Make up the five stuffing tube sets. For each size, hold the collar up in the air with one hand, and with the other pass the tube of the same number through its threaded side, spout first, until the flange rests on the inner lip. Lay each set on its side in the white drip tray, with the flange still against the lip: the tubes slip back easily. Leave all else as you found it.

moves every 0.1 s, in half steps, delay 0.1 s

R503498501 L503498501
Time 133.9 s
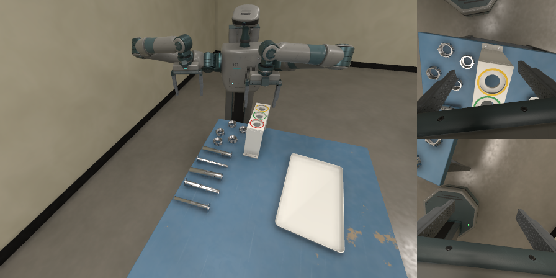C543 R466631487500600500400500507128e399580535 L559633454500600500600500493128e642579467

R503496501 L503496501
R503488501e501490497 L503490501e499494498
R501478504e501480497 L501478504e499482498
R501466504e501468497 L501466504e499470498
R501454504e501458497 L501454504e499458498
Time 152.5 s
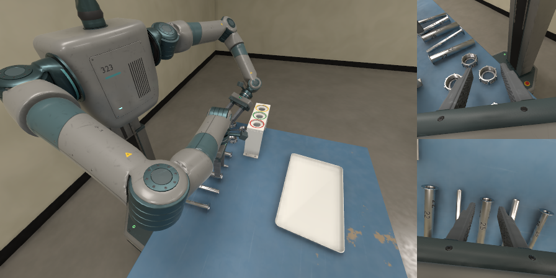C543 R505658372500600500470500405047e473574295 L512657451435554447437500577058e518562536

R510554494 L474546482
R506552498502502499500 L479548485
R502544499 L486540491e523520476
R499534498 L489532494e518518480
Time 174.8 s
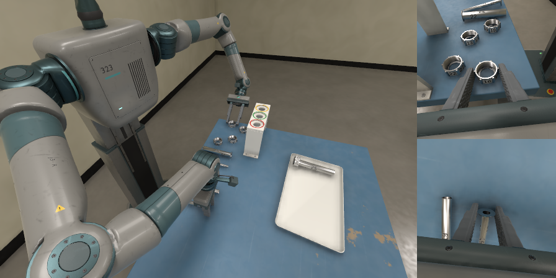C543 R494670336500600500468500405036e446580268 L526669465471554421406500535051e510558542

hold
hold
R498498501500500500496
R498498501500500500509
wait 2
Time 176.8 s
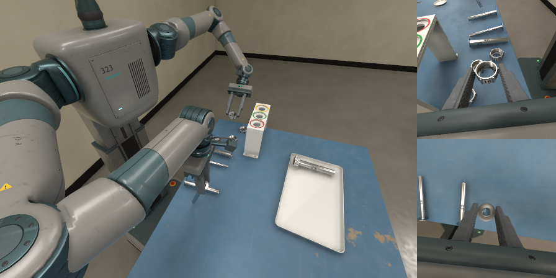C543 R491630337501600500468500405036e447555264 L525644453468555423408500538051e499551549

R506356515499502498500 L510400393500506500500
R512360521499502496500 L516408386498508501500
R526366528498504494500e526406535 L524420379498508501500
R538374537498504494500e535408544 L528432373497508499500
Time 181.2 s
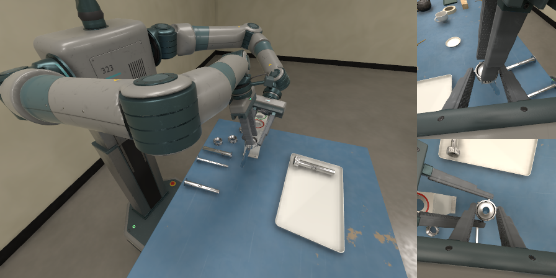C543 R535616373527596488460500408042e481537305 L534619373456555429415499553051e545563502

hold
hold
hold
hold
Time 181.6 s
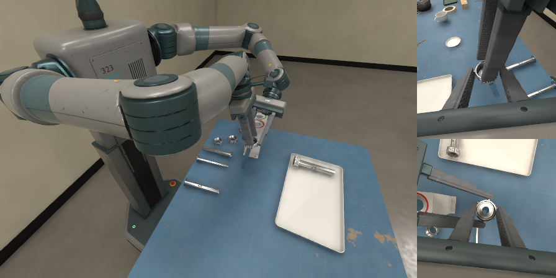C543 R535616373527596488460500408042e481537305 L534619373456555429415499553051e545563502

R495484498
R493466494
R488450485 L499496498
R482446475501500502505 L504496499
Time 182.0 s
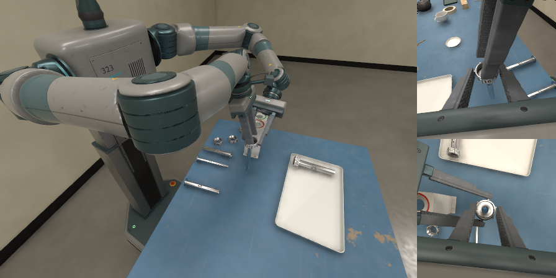C543 R534613373527596488460500408042e481536305 L534619373456555429415499553051e545563502

R474456465 L519496495499498498500
R467468455501500504500 L539496489497496497500
R457478444502500506500 L569496484497494497500
R447482435503500507500 L593496479496492495500
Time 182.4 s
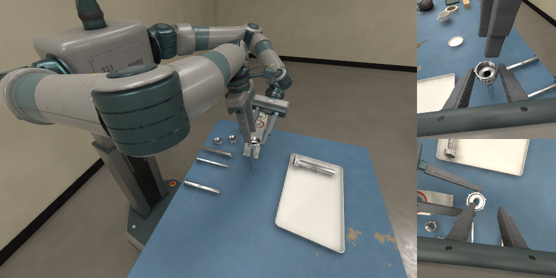C543 R531607367526596488460500408047e477532300 L538619372457555428414500552051e546563502

R438484434504500509500 L616496474496488495500e517508461
R434486440504500509500 L630496471495486493500e519510454
R432490453504500511500 L640496469494484491500e521508449
R435496470504500511500 L644498472494484491500
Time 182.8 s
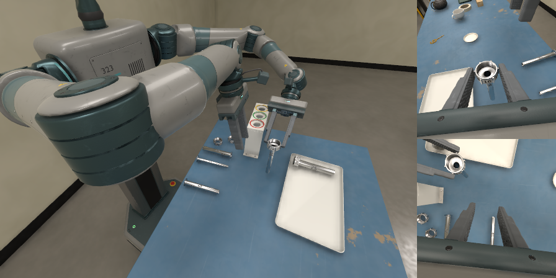C543 R522604357522597491460500408047e470531289 L556618368462554425412503547051e548564497

R437506488505500513500 L644500472494484491500
R441514502505500513500e489510483 L645502471494484491500
R444524516505502513500e500514494 L645506469494482491500
R446536527507500512500e508522503 L644512467494480490500
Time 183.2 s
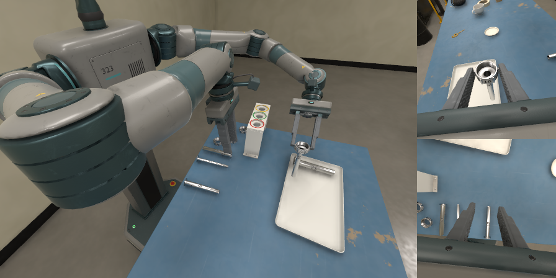C543 R514605355516598493460500408047e466531284 L577619365469553421409508541051e551567488

R449550539508500514500 L638522470492478490500
R454560546508500516500 L633530472491478488500
R462562545507500517500 L615540475491478488500
R470562538506500515500 L595548478493478488500
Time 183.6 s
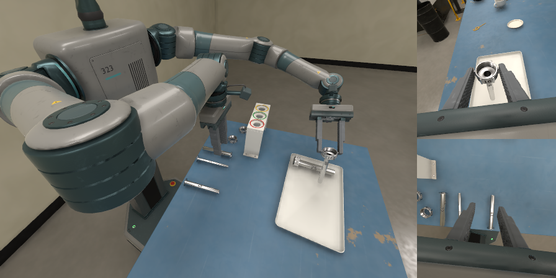C543 R505613361508600497460500408047e468535285 L602623360481551416405514529051e553571476

R478552526505500513500 L567548485496482489500
R484540515506500510500 L541542488498488490500
L512528491503506486500
L490516491509522484500
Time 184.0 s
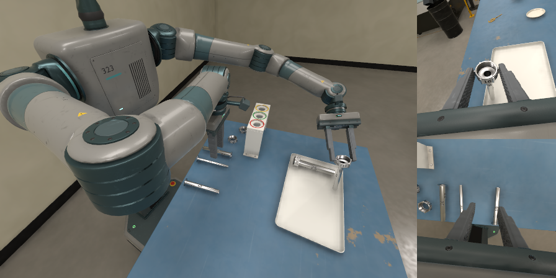C543 R502622365501600500460500408047e471543287 L613630357491549413404520521051e554577468

L477506490514536480500
L471502492517540478500
L467504493518542476500
L466504496518542476500
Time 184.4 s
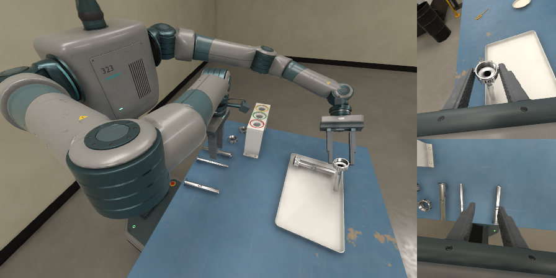C543 R502623365500600500460500408047e471544287 L611632356483555418411527536051e554576461

L467506498518542476500
L465506499518542476500
L466508500520542473500
L464510501520542473500
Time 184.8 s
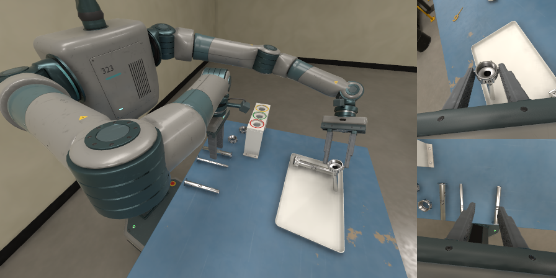C543 R502623365500600500460500408047e471544287 L606634355473567431428534561051e556573452

L465510505518540474500
L464512506518540474500
L467512509518540474500e500472468
L466514511519540471500
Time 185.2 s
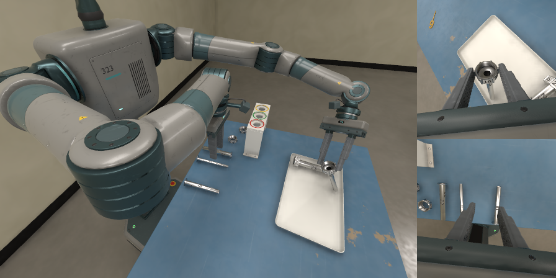C543 R502623365500600500460500408047e471544287 L601636356470577444449536578051e556569447

L466516513519540471500
L466518513518538469500
L467518515518538469500
L468520517517538467500
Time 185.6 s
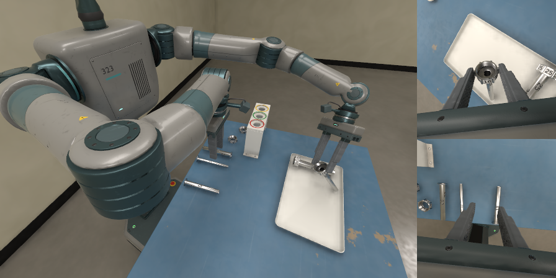C543 R502623365500600501460500408047e471544287 L596639358472587459473534590051e557564446

L469522521515536468500
L470524522515536468500
L471528524515534466500
L473528524514534464500
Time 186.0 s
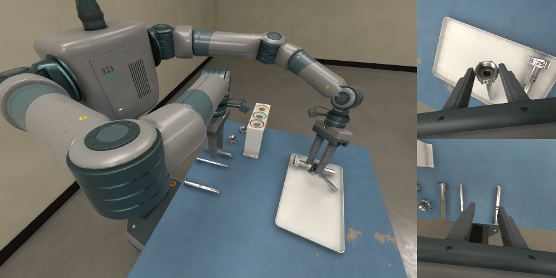C543 R502623365500600501460500408047e471544287 L592644361482594472497528596051e557560448

L473530525513534463500
L474534527513532461500
L476536527512530459500
L476540527510528460500
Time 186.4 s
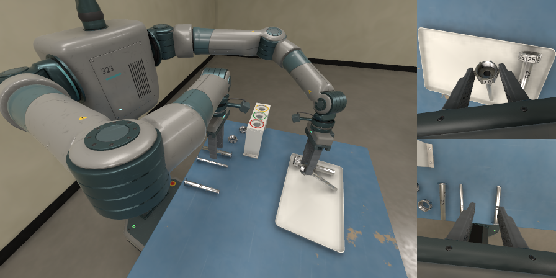C543 R502623365500600501460500408047e471544287 L589649365498598481520519596051e557557452

L479544528507526458500
L480546527504524455500
L484550526501520454500
L483552524496518452500
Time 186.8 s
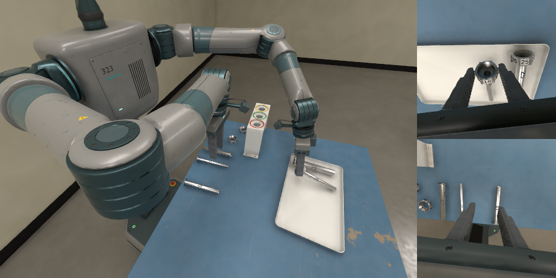C543 R502623365500600501460500408047e471544287 L586657369519597485536508593051e557556456

L486546518493514454500
L486536514489510455500
L488520509488506464500
L491508504490504474500
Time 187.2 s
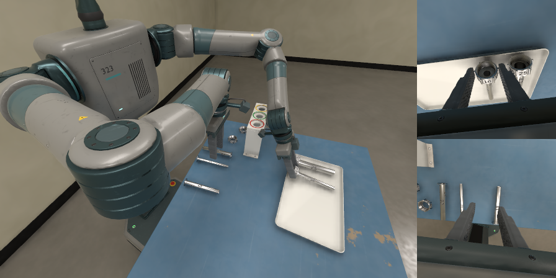C543 R502623365500600501460500408047e471544287 L584664372541589479544501590051e557561460

L492502501492502484500
L492502501496500491510
L494502500499500496507
hold
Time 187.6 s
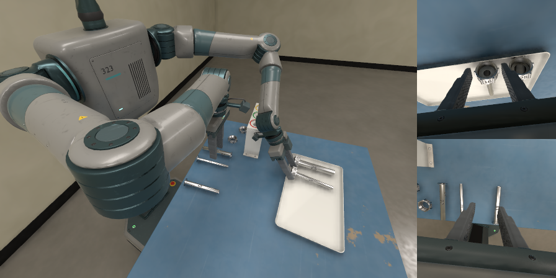C543 R502622365500600501460500408047e471544287 L583665373549584475545500589062e556566463

hold
hold
hold
R487506501 L489482504e502484499
R477514501 L480466510
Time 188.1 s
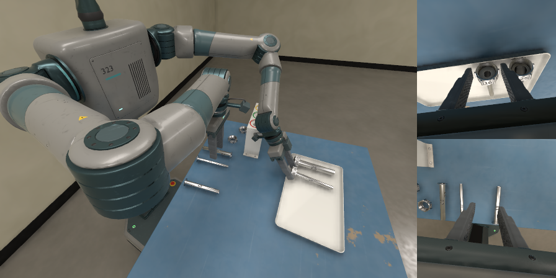C543 R502623365500600500460500408047e471544287 L583666373549584475545500589058e556566463

R468522500500498500500 L472452511496496506500
R465524499 L469450510491492514500
R470522499 L473454508483486524500
R472518500500498500500 L479462506480482531500
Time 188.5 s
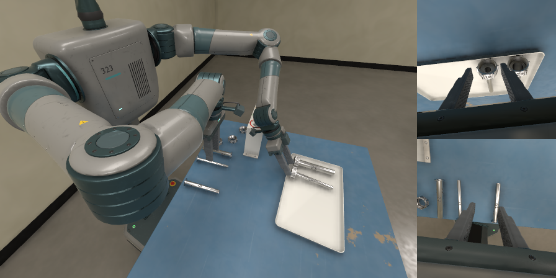C543 R498626365500600500461500408047e470546286 L579659374546585474543505590058e556562466

R477516501 L479466502478478537500
R478514500 L478468500477478539500
R478514500500498500500 L473466498477478539500
R478514498 L471464496477478539505
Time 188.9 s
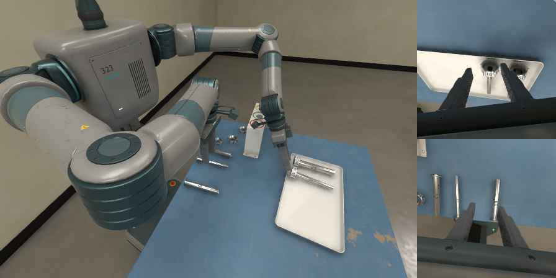C543 R495628366500600500461500408047e470548285 L577655375534589469531520593058e555559473

R477514501 L468464495477478541500
R477516501500498500500 L466462494477478541500
R477516501 L461462494478478543500
R476516499500498500500 L457462493478480543500
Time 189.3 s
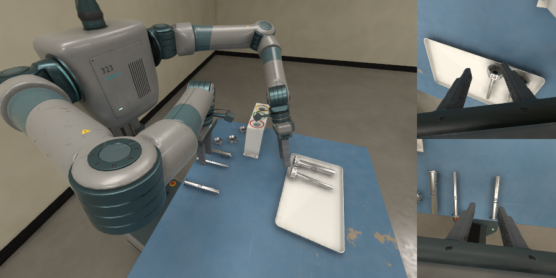C543 R491631365500600500462500407047e469550285 L572649374517590460511539592063e554557480

R476516499 L450462494480480542500
R476516499500498500500 L446462493480480542500e491496531
R476518499 L438462494481480544500e490502530
R474520499500498500500 L432462496483480543500
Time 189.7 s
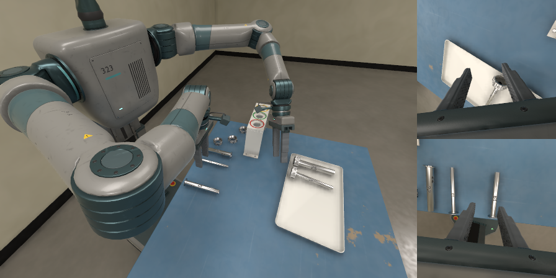C543 R488634365500600500463500407047e469552284 L564643374502587451490549587063e552557486

R474520499 L425464499483478543500
R472520500499498498500 L417464502483478545500
R472520500 L407468510485480544500
R471522498500498500500 L402470519485480544500
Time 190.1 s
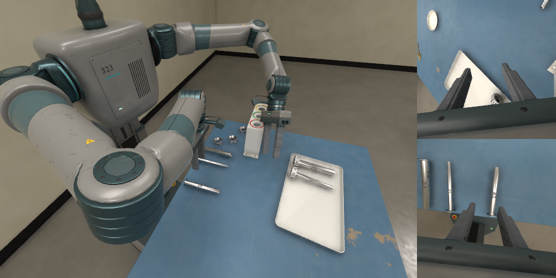C543 R484638365500600500464500407047e468555284 L553638373488581442468552579063e550558492

R471524498500498500500 L398476529488480546500
R470526499 L393482540488478546500e467514564
R468526500500498500500 L391490556490478545500
R468526500500498500500 L388498572492478546500
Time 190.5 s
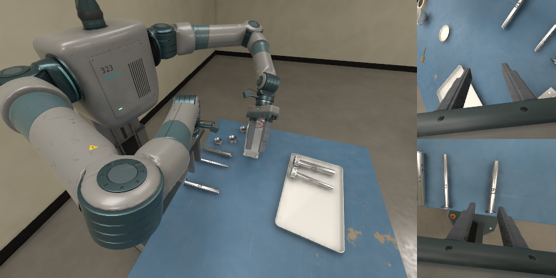C543 R481641365500600500465500406047e468558283 L539635377478573435450548572063e546560502

R468526500500496500500 L393508589493478543500
R468526500 L400516601495478543500
R470526501 L411524612496478538500
R472526500500498500500e498516501 L423532620499480537500
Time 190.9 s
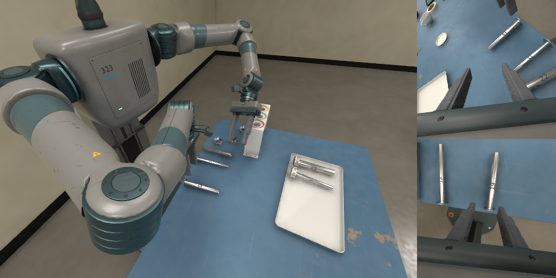C543 R476645365500600500466500406047e467562283 L523636390470564429431537562063e536563517

R471526498e498514501 L435538624500480532500
R471524498500498500500e497518503 L447544628502480532500
R472524500500498500500 L458548628503480529500
R472526500 L468554626505480528500
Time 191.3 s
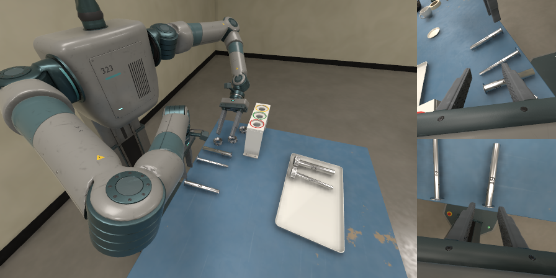C543 R472650365500600500467500406047e466565283 L511642412467557424417521552063e521562533

R474526499500498500500 L477556616506480526500
R473526498 L484556601507478523500
R474524499500498500500 L490550573508480520500
R476522499 L490542547507482517500
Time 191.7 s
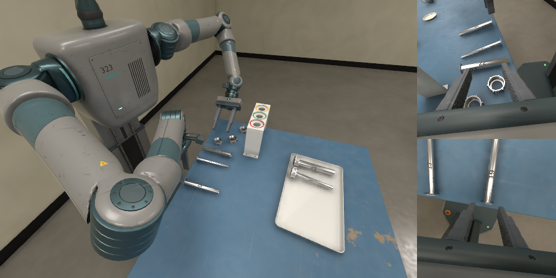C543 R468654365500600500468500405047e465569282 L508651430468554422409507542063e511557542

L494528524506488510500
R489508498
hold
hold
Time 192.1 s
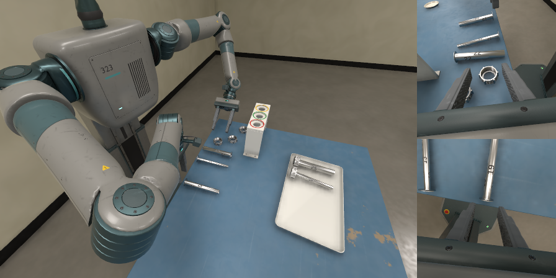C543 R465657365500600500469500405047e465572282 L507656434470554422407500536063e510557543

hold
L497498499500500500500
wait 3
R506512500499500498497 L491510488
R513526499499500498496 L488522479
R514542499 L485538472
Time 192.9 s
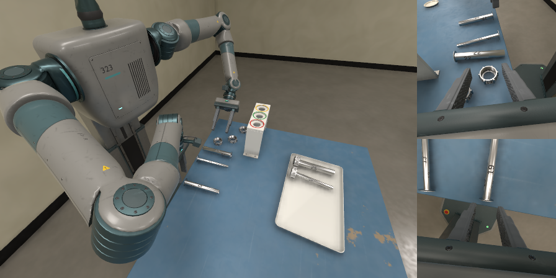C543 R466658365500600500469500405043e465572282 L507657434470554422407500536063e510557542

R514550497 L486546469
R508552499500498500500 L488550475
R504548499 L489546483
R500538500500500500503 L492538490
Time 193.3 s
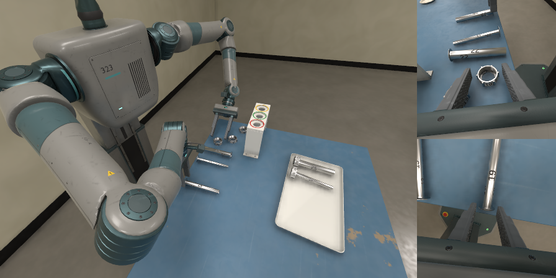C543 R468666365500600500469500405043e464577283 L505664429470554422407500536063e515563538

R498528501 L493526494
R497516499 L496516495
hold
R497502499
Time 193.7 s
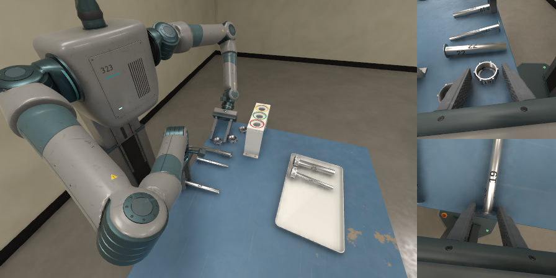C543 R468670365500600500469499405046e463581284 L504669428470554422407500536063e518567536

R498500501499500498497 L497498499500498500460
R498500501499500498496 L498498501500498500460
L498498501500500500460
R497500499500500500497 L498498501500500500490
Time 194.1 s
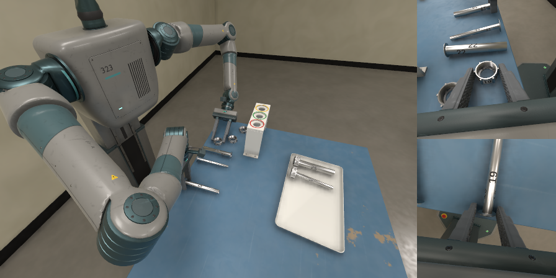C543 R469670365500600499469499405042e463581284 L504669428471554421406500535052e518567536

L497498499500500500490
R497500499500500500497 L497498499500500500490
hold
R496498501500500500497
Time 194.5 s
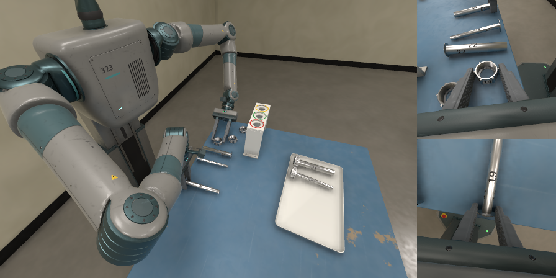C543 R469671365500600499469499405036e463581284 L504669428470554421406500535051e518567536

hold
hold
R497498499502500499496
R497498499502500499509
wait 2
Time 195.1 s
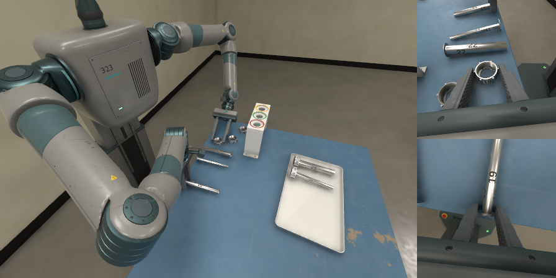C543 R468670365500600500469500405036e463581284 L504669428470554421406500535051e518567535

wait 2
R499484498 L497492499
R501464497 L497484499
R509436496 L497472499
R517412493498498501500 L497460499
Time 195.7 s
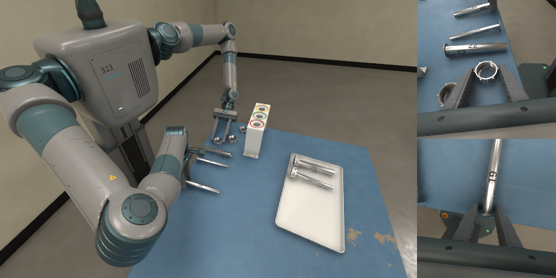C543 R469669365500600500469500405036e463580283 L504668428470554421406500535051e518567536

R526388490e518404491 L499446498
R534372487e515386490 L500434494500502500500
R542362486500500500500e507376484 L503426490
R547358484 L504420483500504500500
